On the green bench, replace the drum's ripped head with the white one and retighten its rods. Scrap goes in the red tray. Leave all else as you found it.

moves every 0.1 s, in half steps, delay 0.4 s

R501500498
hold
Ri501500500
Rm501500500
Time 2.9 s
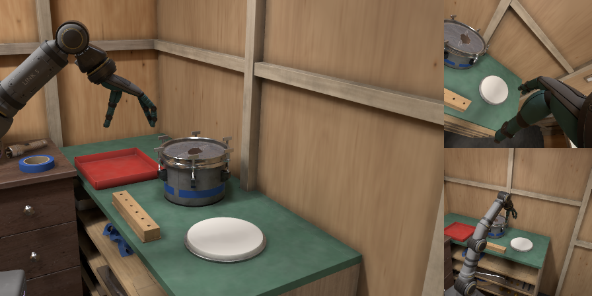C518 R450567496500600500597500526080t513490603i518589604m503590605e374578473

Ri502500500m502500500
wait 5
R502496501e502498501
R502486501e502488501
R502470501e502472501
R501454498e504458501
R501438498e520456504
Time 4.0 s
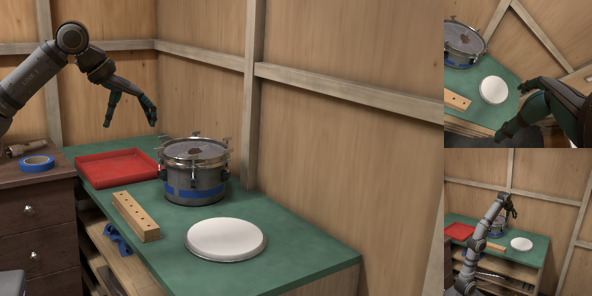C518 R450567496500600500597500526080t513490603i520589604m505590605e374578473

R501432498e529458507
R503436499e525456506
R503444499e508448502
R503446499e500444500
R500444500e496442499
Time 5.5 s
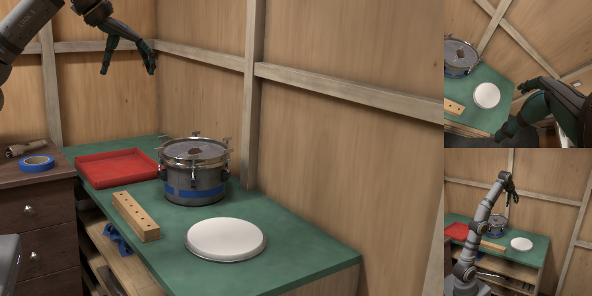C518 R450536496500600500597500526080t513490603i520589604m505590605e378550474

hold
hold
hold
hold
B502502503
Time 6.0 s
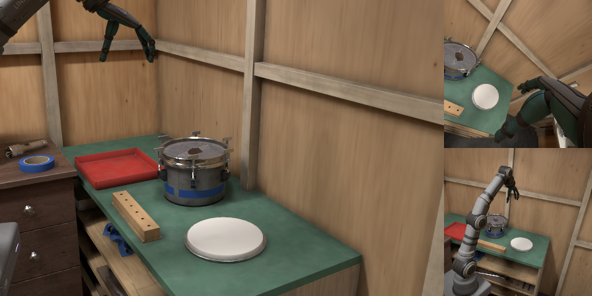C518 R450531496500600500597500526080t513490603i520589604m505590605e374542473

B509510512
B520521524
B530532536
R506502508 B537540546
B540545553
B542547555
B541546553
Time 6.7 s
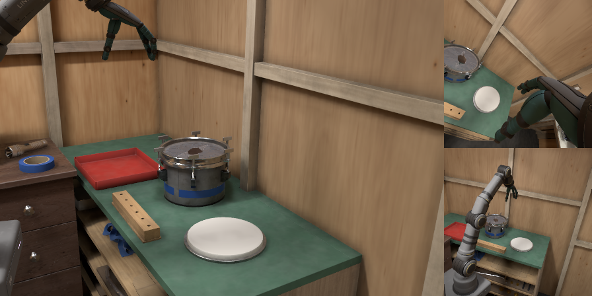C518 R451531506500600500595500530080t513490603i520589604m505590605e378542484

B537541547
B530533539
B521523527
B511512514
hold
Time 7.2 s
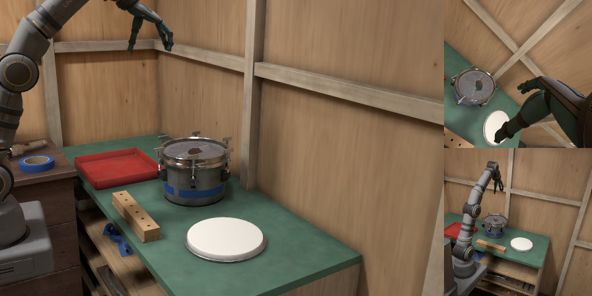C518 R455531555500600500588500547080t513490603i520589604m505590605e386542518

hold
hold
hold
hold
hold
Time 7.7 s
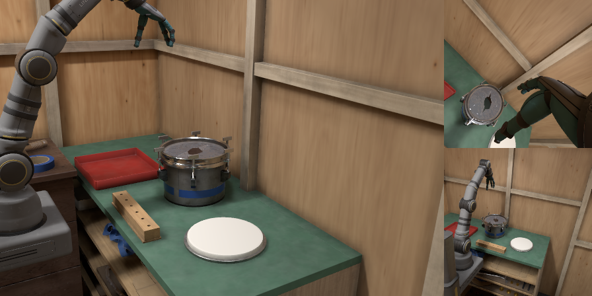C518 R453531572500600500585500553080t513490603i520589604m505590605e387542528

R511516510501498498500t500504501i500493501m500496500
R524534524m500495500
R541562543503494497500t500505501i500494500m500495500
R556582560504494495500t500506500i500495500m500495500
R569602573504492495500t500506500i500495500m500495500
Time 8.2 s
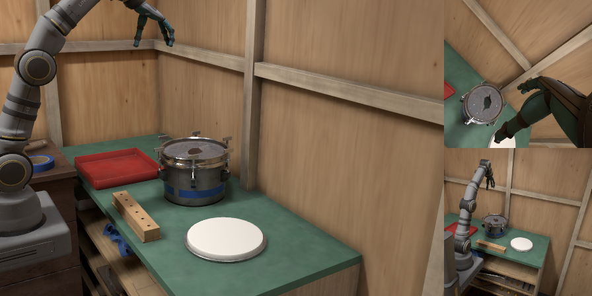C518 R453531572500600500585500553080t513491604i520587605m505589605e387542528

R577612581504492493500t500505500i500494500m500495500
R582620585504492495500t500505500i500495500m500495500
R583622588506492494500t500505500i500495500m500495500
R582624590506492496500t500505500i500495500m500495500
R582626590506492494500t500505500i500495500m500495500
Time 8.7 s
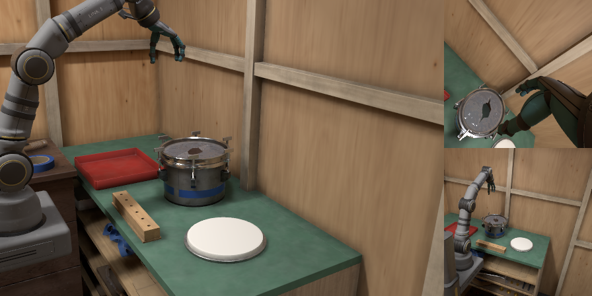C518 R464547583503600502583497556066t513500604i520576605m505580605e387542528

R581628587504492493500t500505500i500495500m500495500
R580630585504492493500t500505500i500495500m500495500
R579632582504492493500t500505500i500495500m500495500
R575634579506492494500t500504500i500495500m500495500
R567630572506492494500t500504500i500495500m500495500
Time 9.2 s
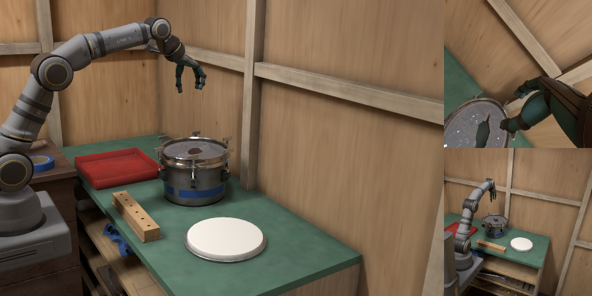C518 R480572601506600505579492561051t513507604i520569605m505573605e397548537

R556620560506492496500t500504500i500495500m500495500
R541600543t500504500i500495500m500495500
R526576525503496497500t500504500i500495500m500495500
R513546511t500504500i500495500m500495500
Rt500504500i500495500m500495500
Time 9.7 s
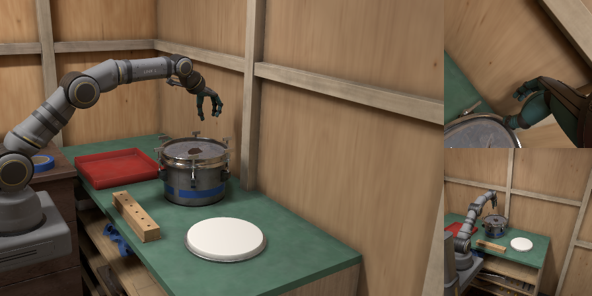C518 R494597616509599508575488565037t513513604i520561605m505565605e410563546

R503508499t500505500i500495500m500495500
Rt500505500i500495500m500495500
Rt500505500i500495500m500495500
Rt500505500i500495500m500495500
Rt500505500m500495500
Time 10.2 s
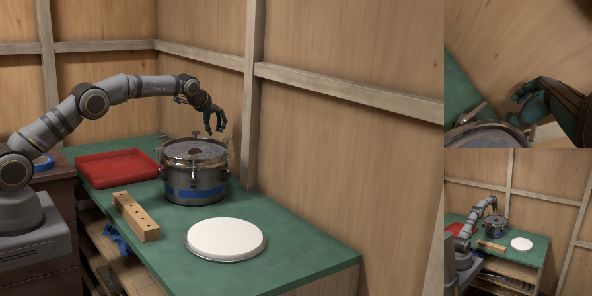C518 R497608620510599509574486566023t513519605i520553605m505557605e413568548

Rt500505500m500495500
Rt500505500m500496500
Rt500505500
Rt500504499i500498499m500498499
R500512500t501513495i499493497m500493496
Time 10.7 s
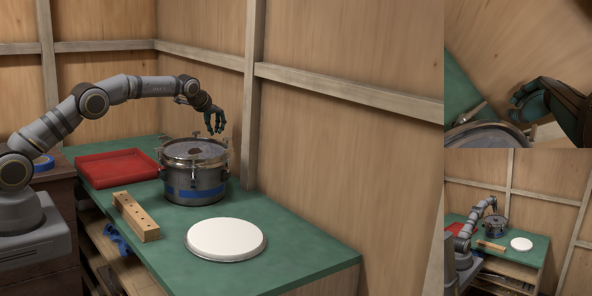C518 R497608620510599509574486566009t513526605i520547605m505549605e413567548

R500532500t499501500i500501500m501500500
R501550498t499498501i500503501m500502501
R500556494
R494546487
R485528481
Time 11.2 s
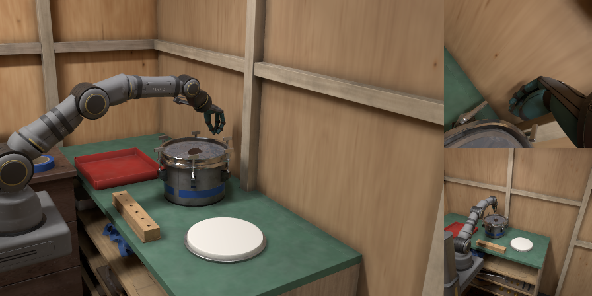C518 R497609620510599509574486566000t513535603i520544604m505544603e413567548

R474512475
R466508470
R459506466t499490503i500499500
R455506462t498487504
R457508459t497484504
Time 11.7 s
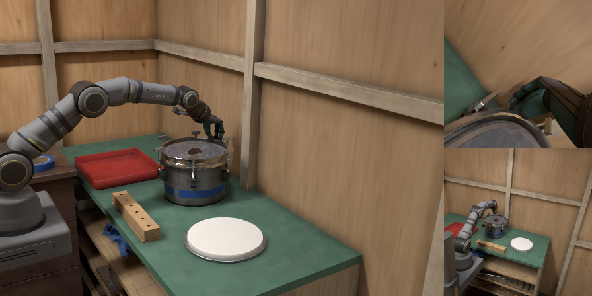C518 R496617618511599510574486566000t514540602i520548605m505547605e412565547

R455508456t496480505
R455510456t495477505
R456512454t493474506
R458514455t492472506
R460514455t491471505
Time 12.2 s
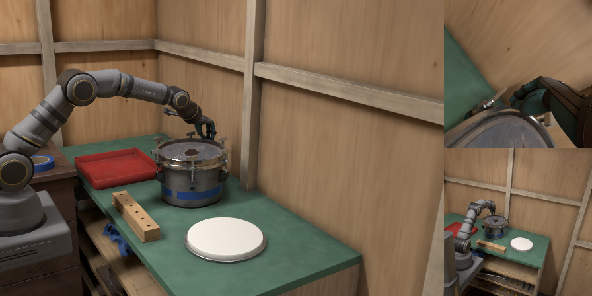C518 R488616614511599510574486566000t517545601i521550606m505547605e405556542

R467514458t489469504
Rt488468503
Rt488470502
Rt487472501
Rt486476501
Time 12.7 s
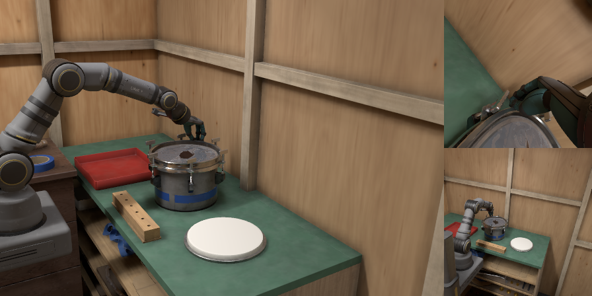C518 R480616609511599510574486566000t517538603i520548606m505547605e399550538

Rt486481500
Rt487486499
Rt488489499
R504506489t488491499
R506488500t488493499
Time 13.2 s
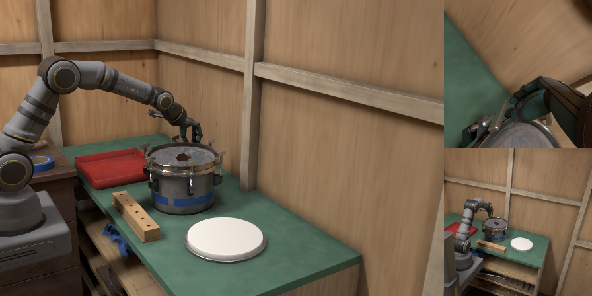C518 R478617608510599509574486566012t514522606i520547605m505547605e398549537

R509464511500500500500t489495499
R510432516t489497499
R506406513500502500500t493496499i500503500m500503500
R510410501501518503500t504499499i500508500m500508500
R519430487503540505500t509503499
R532452472504564506500t509504500
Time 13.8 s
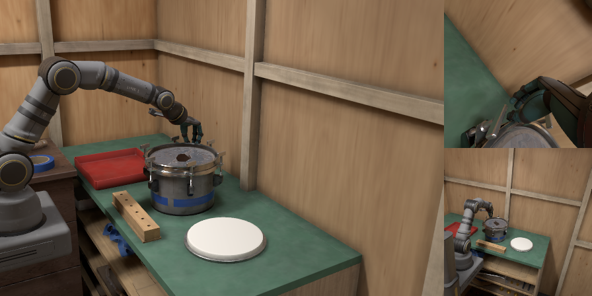C518 R479613609510599509574487565014t504520605i520547605m505547605e398549538

R542464461506580508500t506504500
R551476451506590508500
R555486448506594508500
R554500450506592508500
R545510458504584508500
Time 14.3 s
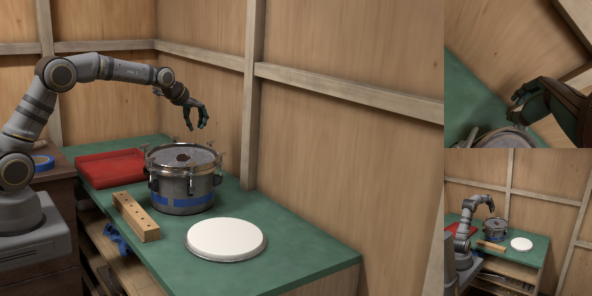C518 R483599606509599508590488542019t512523605i520554605m505555605e394549541

R533524469503566505500
R521532481501544503500
R512530489502524501500
hold
R501508496500504500500
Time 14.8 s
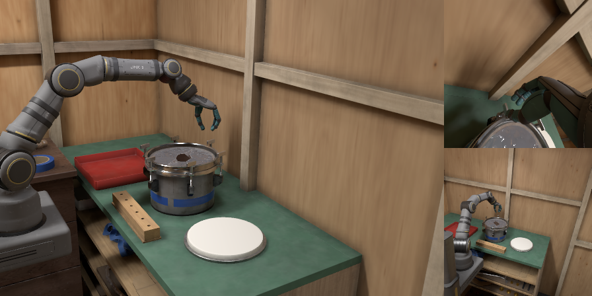C518 R492599597507599507599494484018t513524605i520555605m505555605e398557551

hold
hold
hold
R501512498
R501522498
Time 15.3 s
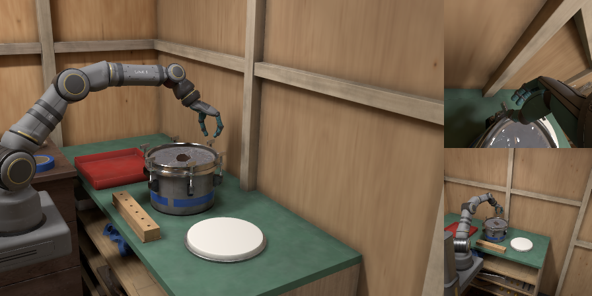C518 R494603596508599507596495473018t513524605i520555605m505555605e399559553

R501532498
R499534496502496501500
R501526496502478501500
R501514496500456500500
R503504497500436500500
R504500495500426500500
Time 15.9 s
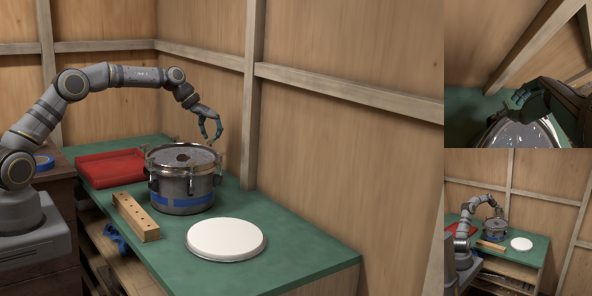C518 R494606596508599507596495473018t513524605i520555605m505555605e399559553

R506500496500418500500
R506498496500414500500
R508498496502414501500
R507498498502416501500t496501499
R509498499502416501500
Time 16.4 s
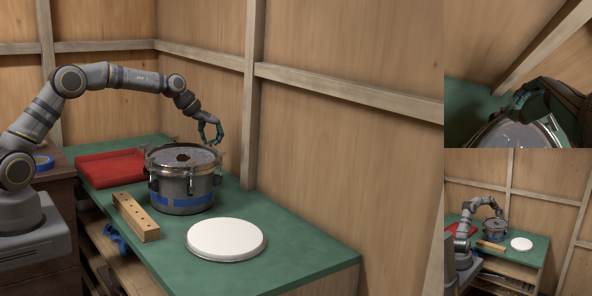C518 R494609596504600509600495507019t513524605i520555606m505555605e400554545

R509496499503422499500t493502499i501498499
R507496498503442499500
Rt495502500
hold
Rt498501500i500501501
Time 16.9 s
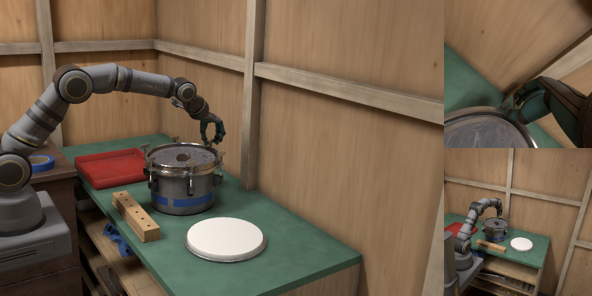C518 R495609596499600509580496560020t515523604i520556606m505555605e410556533

Rt499501500
Rt500501500
R510498501t501495500i500505500m500505500
R528496505t501493500m500506500
R541494515t501493499
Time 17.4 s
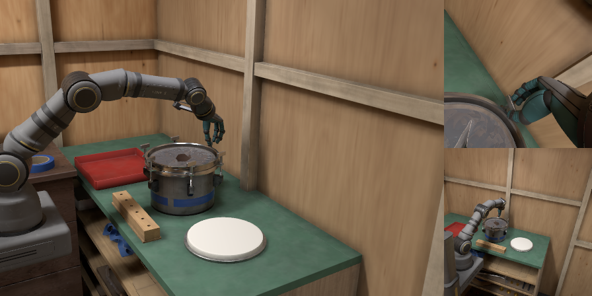C518 R495609595497599510566494575018t510524604i520555606m505555605e413558531

R548496528
R533498542t501499499
R511500552500500500500t501501500
R484498549t501503500
R463498536
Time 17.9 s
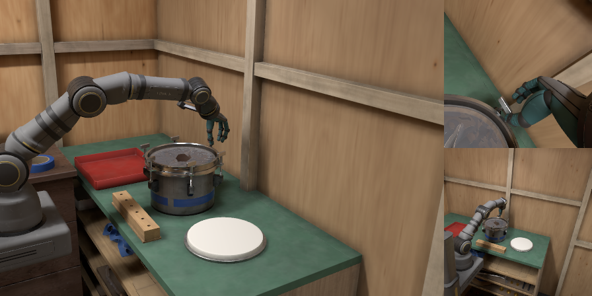C518 R500608597497599510566495575033t512515604i520560606m505561605e418564534

R452498512t502504500
R451498484t503503501
R465498459
R490500446t502499501
R518500449
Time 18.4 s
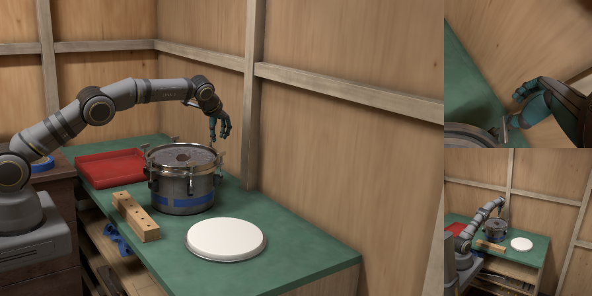C518 R498608605497599510566495575030t511518604i520560606m505561605e418566539

R541500465t500497500
R551498491
R551498518t497498500
R531500540t496500500
R507500551
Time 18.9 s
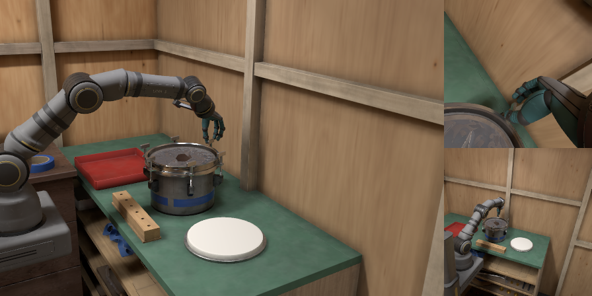C518 R496608598497599510566495575028t516519605i520560606m505561605e415560533

R479500546t498503500
R457498530t500503499
R448498504t501503499
R450498478t503502500
R472498457
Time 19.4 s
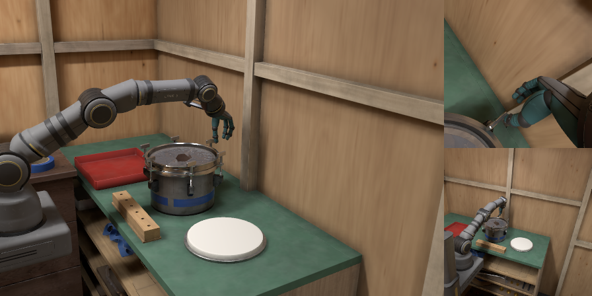C518 R502608604497599509566495575032t511516605i520560606m505561605e420570539

R499498445t503498501
R525500454t501496501
R545500470t500496500
R551500498
R547500524t497499500
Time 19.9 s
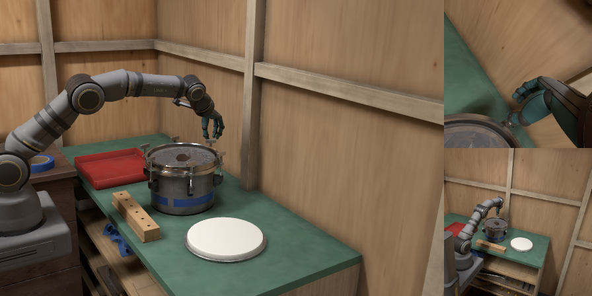C518 R494608601497599510566494575026t514521604i520560606m505561605e413559534

R524500543
R498500552t498502500
R473498544t499503499
R454498525t500504499
R449498496
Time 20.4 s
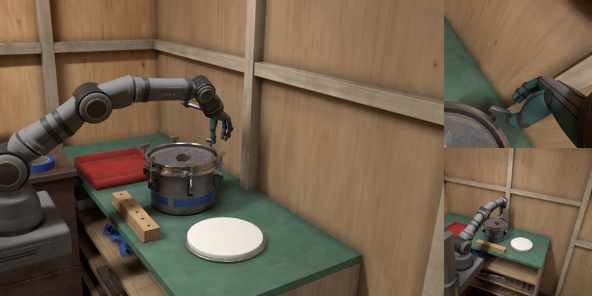C518 R502608600497599510566495575033t513515605i520560606m505561605e420569537

R455498471t502502500
R477498453t503499501
R505498445
R531498457t501496501
R549500478
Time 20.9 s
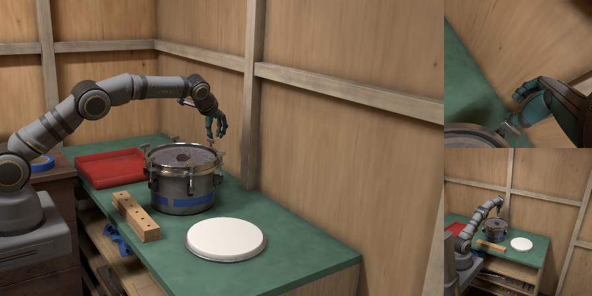C518 R495608604497599510566495575026t511521603i520560606m505561605e415562536

R553500505t498497500
R543500531t497499500
R519500546
R490500551t498502500
R466498540t499503500
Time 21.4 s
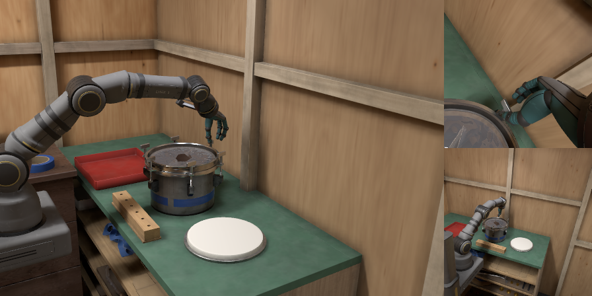C518 R500607597497599510566495575032t515516605i520560606m505561605e417564534

R450498518t501504500
R451498490
R461498464t503501500
R484500451t503499500
R513500452
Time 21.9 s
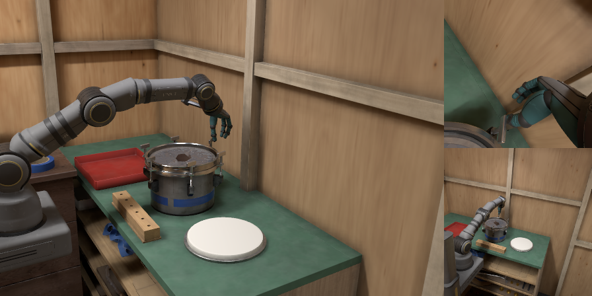C518 R499607605497599510566495575030t510518605i520560606m505561605e418567539

R527500462t501497500
R524500478t499497500
hold
Rt499499500
Rt499500500
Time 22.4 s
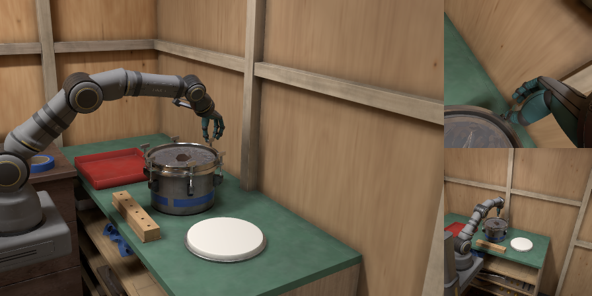C518 R496607598497599510566495575028t514520604i520560606m505561605e414560533

hold
Rt500503500i500496500m500497500
R489500501t500505500i500494500m500495500
R479502500t500505500i500494500
R477502499t500504500i500494500m500495500
Rt500504500i500494500m500495500
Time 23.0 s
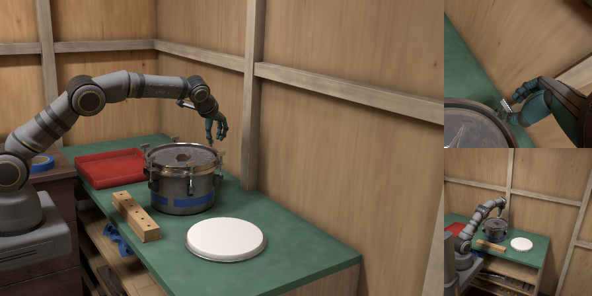C518 R497607597497599510566495575030t513518604i520560606m505561605e415561533

Rt500504500i500494500m500495500
Rt499504500i500493500m500495500
Rt499504500i500493500m500495500
Rt500504500i499494499m500495500
Rt500505500m500495500
